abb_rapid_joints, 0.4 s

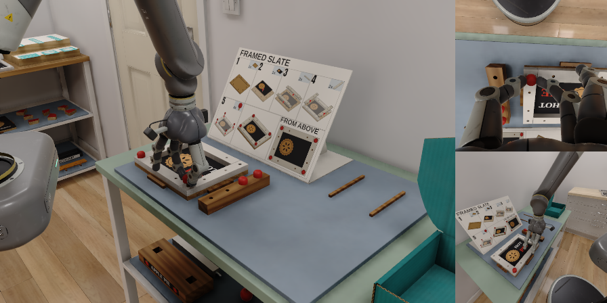R joints -10 31 24 124 -30 33 -73, 426 233 73, -2 3 -100, -41 91 4, 16, tips 0 -20 175, 30 94 176, 0 19 177, -30 95 176. Torso joints 777. Base. Camera 298 -665 563, 22 87 -43, 96 -27 -4
MoveAbsJ [-9.8,31.2,24.2,124.3,-30.1,33.2,-72.9], vmax, fine, tool0;
g_MoveTo 16.0;
Set_thumb [0.0,-20.3,174.8];
Set_index [30.3,94.0,175.9];
Set_middle [0.0,19.0,177.3];
Set_ring [-30.3,95.3,175.6];
Set_torso [777.3];
Set_base [0.0,0.0,0.0];

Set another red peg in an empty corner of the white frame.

MoveAbsJ [-10.2,32.0,23.6,124.4,-30.4,32.1,-72.2], vmax, fine, tool0;
g_MoveTo 1.0;
Set_thumb [0.0,5.0,163.2];
Set_index [30.3,94.1,175.9];
Set_middle [0.0,-20.0,156.3];
Set_ring [-30.3,95.4,175.5];
Set_base [0.1,0.0,0.0];
